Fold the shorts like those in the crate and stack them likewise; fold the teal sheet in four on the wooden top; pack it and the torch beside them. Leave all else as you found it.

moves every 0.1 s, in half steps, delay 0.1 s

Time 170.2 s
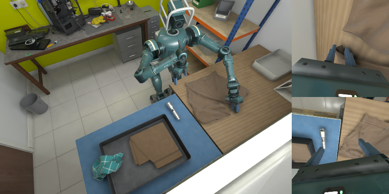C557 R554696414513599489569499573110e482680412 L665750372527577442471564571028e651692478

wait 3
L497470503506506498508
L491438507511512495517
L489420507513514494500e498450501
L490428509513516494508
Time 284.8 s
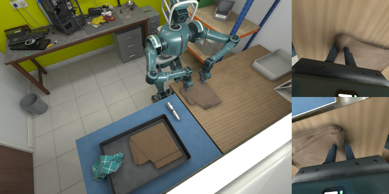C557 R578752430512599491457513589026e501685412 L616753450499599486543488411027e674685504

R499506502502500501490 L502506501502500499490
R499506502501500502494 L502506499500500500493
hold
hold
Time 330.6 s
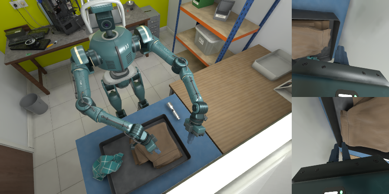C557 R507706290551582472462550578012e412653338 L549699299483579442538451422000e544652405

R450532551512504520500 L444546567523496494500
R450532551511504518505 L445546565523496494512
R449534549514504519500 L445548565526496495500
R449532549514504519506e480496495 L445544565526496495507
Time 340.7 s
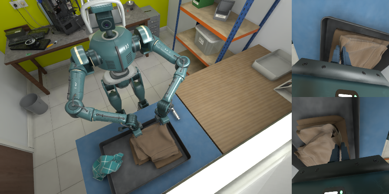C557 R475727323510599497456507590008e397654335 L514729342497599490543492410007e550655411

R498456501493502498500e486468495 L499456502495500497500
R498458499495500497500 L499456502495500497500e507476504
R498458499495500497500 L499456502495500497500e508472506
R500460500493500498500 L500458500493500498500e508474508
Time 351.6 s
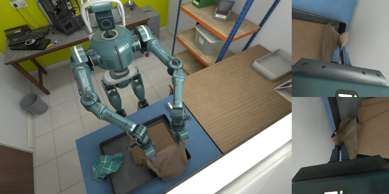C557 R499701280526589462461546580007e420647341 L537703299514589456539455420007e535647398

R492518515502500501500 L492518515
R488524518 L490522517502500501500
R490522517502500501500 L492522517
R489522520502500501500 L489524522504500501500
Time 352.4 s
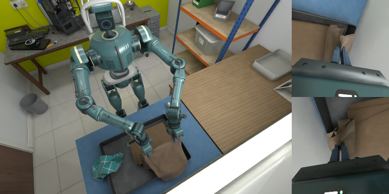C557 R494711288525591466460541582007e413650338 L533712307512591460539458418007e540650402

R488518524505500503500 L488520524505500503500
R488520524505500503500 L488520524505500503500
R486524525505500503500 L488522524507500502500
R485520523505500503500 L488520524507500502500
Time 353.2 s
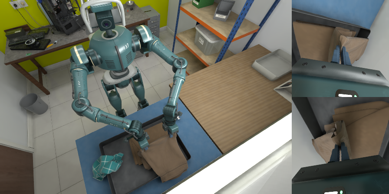C557 R489720298521594473459534585007e407653337 L527721317509594467541466415007e544653405

R484522525505500505500 L487522527507500504500
R485522527507500504500 L485524527507500504500
R485522527507500504500 L487522527507500502500
R485522527507500502500 L487522527507500502500
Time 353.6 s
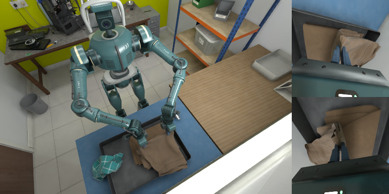C557 R486724304519596478458528586007e405655337 L524726322506596471541472414007e545655407

R485520527507500502500e489502497 L487520527507500504500
R490512517 L490514517
R497504505
hold
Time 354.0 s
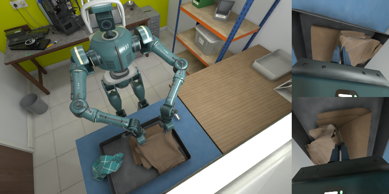C557 R483728308518597481458525587007e403656336 L522729327504597475542475413007e546657408

hold
hold
hold
hold
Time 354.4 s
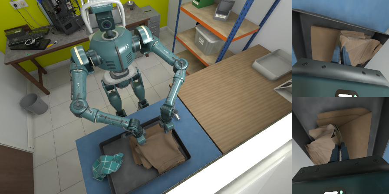C557 R483728308518597481458525587007e403656336 L522729326504597475542476413007e546657408

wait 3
R492508510503500503500 L495508512502500501500
R487514520505500503500 L489516520505500503500
R484518525507500502500 L486522525507500502500
R486518525507500502500 L486520525507500502500
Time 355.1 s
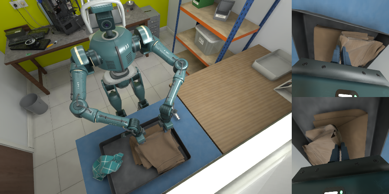C557 R482730311516597483457522588007e402656336 L520732329503597477542478412007e546658409

R485518523505500505500 L488520524507500502500
R485518523505500505500 L488520524505500503500e503502503
R485516523505502503500 L487518522505500503500
R487514522505502503500 L489512520505500503500
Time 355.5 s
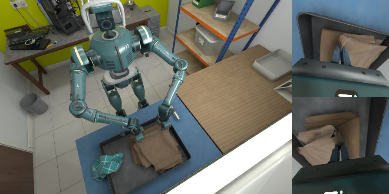C557 R479734316514598487457518588007e400658336 L518736334502598481543482411007e547659410

R489514520505500503500 L489514520505500503500
R489514520505500503500 L491514519505500503500
R489512520505500503500 L491512519505500503500
R489512520505500503500 L489512520505500503500
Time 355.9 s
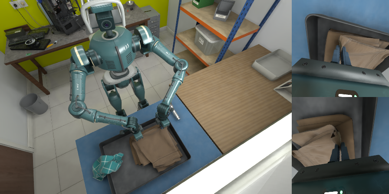C557 R477737320513599490457514589007e399660337 L515739338500599484543486411007e547661411

R490516517505500503500 L490516517504500501500
R494516514505500503500 L494518514504500501500
R496510507 L496510509
hold
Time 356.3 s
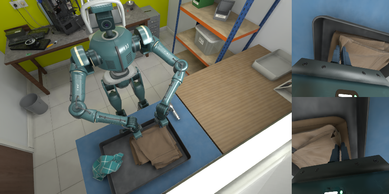C557 R475740323511599493457511589007e398661337 L513742342499599487543489410007e547662411

hold
hold
R497502505500500500517 L499502504502500501517
R496498507500500500519 L498498507502500501519
R499476502499500498500 L499476504498500501500
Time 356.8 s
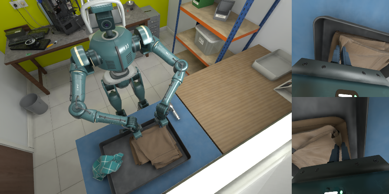C557 R475740323511599493457511589015e398662337 L513742342499599487543489410011e548662412

R503452497499500496504e488472493 L501452498494500502507
R503440497498500494500e485466492 L501440496494500502500
R504444491498500492493e479470493 L504444493494500502494
R506456461495498489500 L522454467488502501500
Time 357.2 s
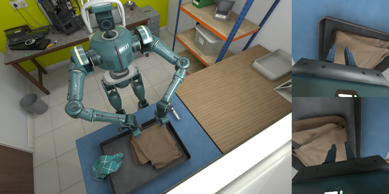C557 R475732324514599492457513589028e395657336 L513734342498599485543487411027e550659414

R512468430490498486489 L543466445484502502492
R514474415490498486500 L554472433482502501500e499490496
R515476417490498486495 L552474434482504501495e496490493
R515474417489498484500 L554472433480504501500
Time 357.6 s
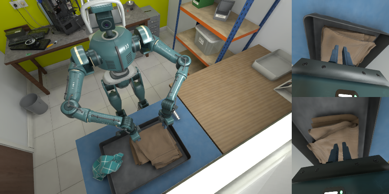C557 R477724311523597487457521588014e392654335 L521726332496597475542479412014e551656414

R513476418489498484492 L554472433480502501492
R513474418488496485500 L552472434482502501500
R512476422488496485500 L550472439482502501500
R507484450 L531484462
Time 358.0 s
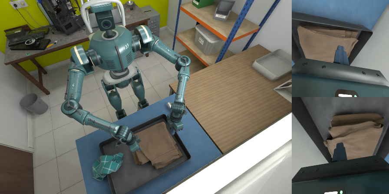C557 R480719294534592481458533585000e393655335 L532720318495592462540467415000e550656412

R503494482497500497500 L511494487496500499500
hold
hold
R463486494499502504515 L471482502501498498510
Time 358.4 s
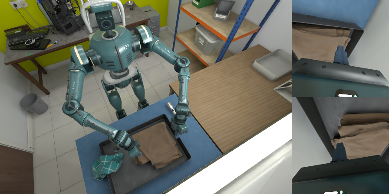C557 R481716287538590478459537583000e394655335 L536718313494590457540463416000e548656410

R428472487498504507529e441474496 L442464501503498497511
R410462483496504509500e432464496 L426454502
R413466486497504511535 L428454503503498497506e489466484
R416466488499504511500 L431458504505498496500
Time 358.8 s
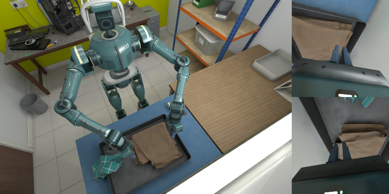C557 R468712285533591476459537583019e385650335 L527711313496591458540463416011e547652409

R415466486498504509531 L430454503503498497505
R413466484496504509500 L428458503503500497500
R415466486496504509528 L430456503503500497506
R417464485499504511500 L430456503503498497500
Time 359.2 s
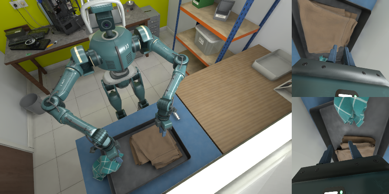C557 R450704282526593473459536584055e371646336 L512702314499592460540464416022e543646404

R415466486499504511525 L430456503503498497505
R415466486497504511500 L430456503503498497500
R420468487496504509500 L435460503503498497500e462468475
R450480491 L459474501504500499500
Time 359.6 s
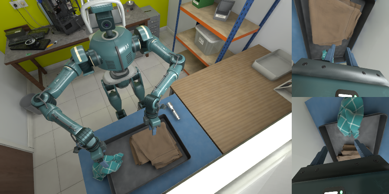C557 R432697279518594470459535584089e360642340 L497693314502593462541465416033e536640399

R482494497501500502500
hold
L502502499
R502504501501500502497 L498502499498500501519
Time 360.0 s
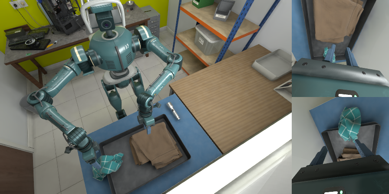C557 R425694278516594469459534584089e357641341 L492689314502593464541466415033e533637396

R516524514503500503500e513502494 L490514494499500502500
R534548526507500502497e524508489 L487528489497502505533
R544562532509500504500e532512487 L482536486497504505500
R544562533507500504500 L481536484497502505534
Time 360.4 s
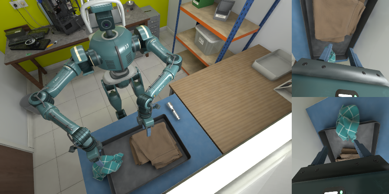C557 R429699281514595472458532585083e359642340 L490692313500593463541466415056e532639396

R544560533507500504500 L479534485498502507500
R542560532509500504495 L482534486496502507536
R544560532509500504500 L482536486495502505500
R541554530507500504500 L484532488497502505500
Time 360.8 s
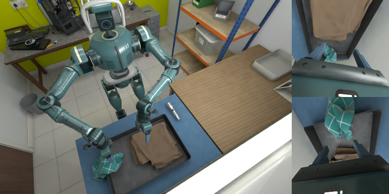C557 R438713288511597478458525587078e368646337 L485700310495592461541466415092e530645394

R526534520 L487518491
R508512506 L495506497
hold
hold
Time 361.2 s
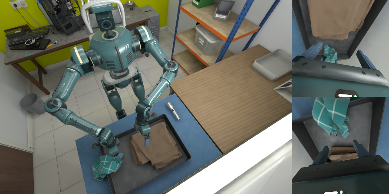C557 R444720292509598481457521588078e373650336 L483704308493591460541466415110e528648393

hold
hold
R503536503507500502489 L510494520
R506572507514500506478 L521490540
R508588508517500510500 L527488546
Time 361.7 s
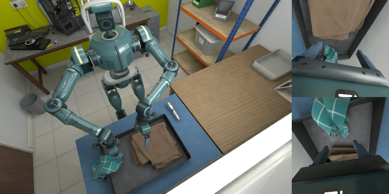C557 R444723292509598483457519588078e374651336 L484704310493591460541466415110e530648394

R508584506517500508500 L525488545
R503568503e538530502 L521490538e536486525
R501552502 L517494531
R500544500 L515494525
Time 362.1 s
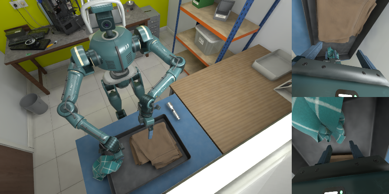C557 R446741293503600494456507590056e385660336 L489701319493591460541466415110e539646401

R500542500500500500500 L515494523
R499524498 L510496514
R500508500
hold
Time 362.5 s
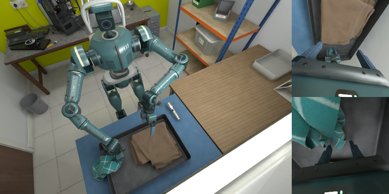C557 R446749293503600494456507590056e387664337 L492700324493591460541466415110e544644404

R500500500
R500502500500500500494
R502510501
R505516503500500500475
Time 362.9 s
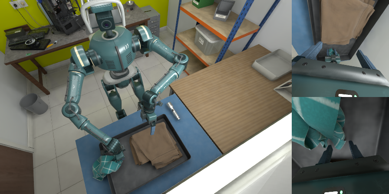C557 R446749293503600494456507590050e387664337 L492700324493591460541466415110e544645404

R503514503
R501506504
R499502502
hold
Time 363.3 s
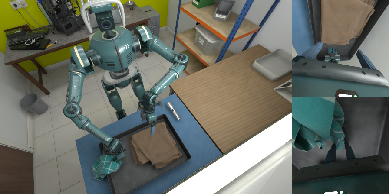C557 R446751294503600494456507590028e388666338 L492700324493591460541466415110e543645404

hold
R500500500500500500490
R500500500500500500490
R500500500500500500490
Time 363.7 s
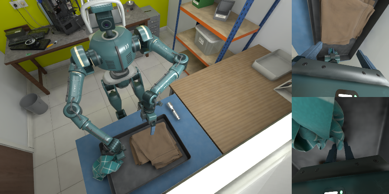C557 R446751294503600494456507590019e388666338 L492700324493591460541466415110e543645404

R500500500500500500491
R500500500500500500491
hold
R500500500500500500495
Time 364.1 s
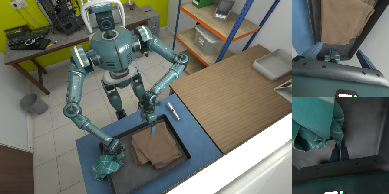C557 R446751294503600494456507590007e388666338 L492700324493591460541466415110e543645404

hold
hold
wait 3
R500476500
R498454499498500499500
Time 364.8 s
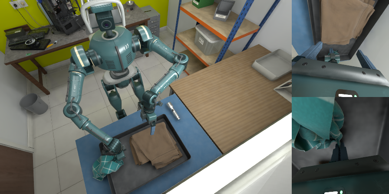C557 R446751294503600494456507590003e388666338 L492700324493591460541466415110e543645404

R496444499495502497500
R496446501495500497500
R496446501496500499500e478464494
R496446499496500499500
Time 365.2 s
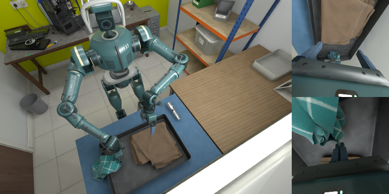C557 R445741294505599491457510589003e382660336 L492700324493591460541466415110e543645404

R496444499495500497500
R496448499
R498468499
hold
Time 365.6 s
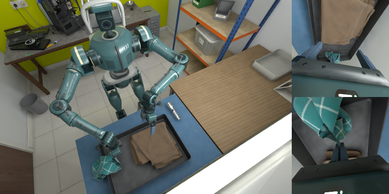C557 R444729294506599488457514589003e377653336 L492700324493591460541466415110e543645404

hold
hold
hold
hold
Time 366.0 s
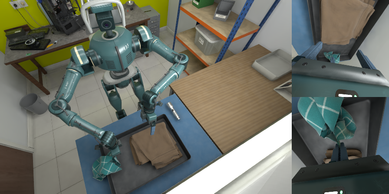C557 R444728294506599488457514589003e377653336 L492700324493591460541466415110e543645404

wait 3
R489464499495500497500 L504494507499502502500
R478430496490500494500 L506488515497502505500
R474412495488502495500 L508484521495502505500
R474416495491500496500 L508484521497502505500
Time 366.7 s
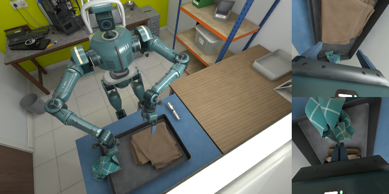C557 R442721293508598484457518588003e372650336 L492699325491591459541466415110e545644406

R476418494490500494500e459460509 L509486518498502507500
R474418495490500494500 L509486518498502507500
R474416495490500494500 L510486520497504505500
R476414496488500495500 L507484519497504505500
